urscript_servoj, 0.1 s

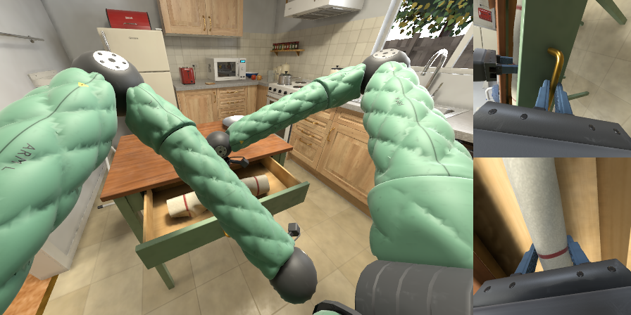R joints 121 46 -126 133 -82 67 -9, 560 -169 795, 0 -1 -100, -100 4 0, 52. L joints 113 -17 -112 136 59 -108 66, 395 -185 786, 85 2 -53, -53 -1 -85, 12. Torso joints 460. Base. Camera 142 -41 1240, 76 -34 -55, -41 -91 0
servoj([2.1184, 0.7965, -2.1976, 2.3127, -1.4344, 1.1750, -0.1570]) # right
rq_move(134) # right
servoj([1.9663, -0.3006, -1.9596, 2.3660, 1.0378, -1.8767, 1.1474]) # left
rq_move(228) # left
set_torso([0.460])
set_base([0.000, 0.000, 0.0000])

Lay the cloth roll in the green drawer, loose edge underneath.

servoj([2.1079, 0.8095, -2.1942, 2.3581, -1.4625, 1.1756, -0.0798]) # right
rq_move(157) # right
servoj([1.9691, -0.3011, -1.9593, 2.3665, 1.0351, -1.8751, 1.1416]) # left
rq_move(254) # left
set_base([0.000, 0.000, 0.0003])
